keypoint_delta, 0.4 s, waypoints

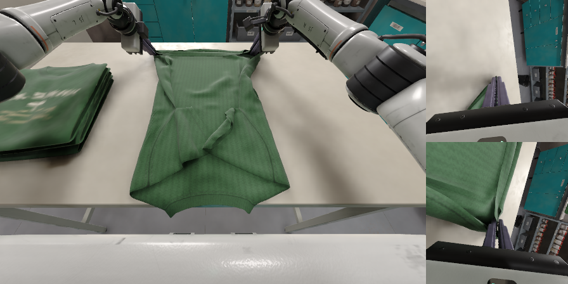R 168 302 672, -7 74 66, -7 -67 74, 7. L -251 300 666, 4 74 67, 5 -67 74, 3. Base. Head 0 55. Camera 1125, 0 82 57, 100 0 0

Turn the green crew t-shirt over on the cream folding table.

R501496509500505496498485516 L501496511501478521499513486 B500500500
